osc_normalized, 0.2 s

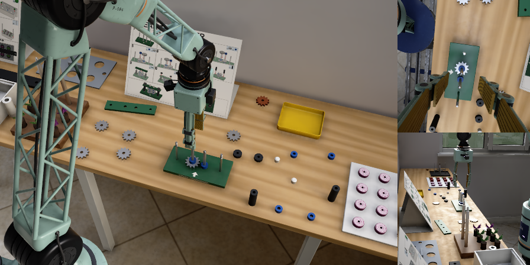R 536 -221 176, 1 -1 -100, 100 0 1, 71. Base. Camera -313 -502 1265, 61 19 -77, 31 -95 1

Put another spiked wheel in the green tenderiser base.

[0.216, -0.116, 0.007, 0.000, 0.000, 0.000, 0.19, 0.000, 0.000, 0.000]
